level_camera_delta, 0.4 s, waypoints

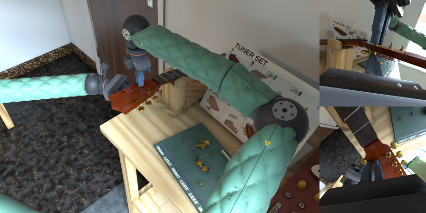R -76 695 813, 0 100 0, 38 0 -92, 9. L -85 746 818, 90 -17 -40, -41 0 -91, 0. Base. Camera 1719, -1 71 70, 100 1 0

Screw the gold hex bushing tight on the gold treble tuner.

R500500500500605499491 L501496499499500499500 B500500500
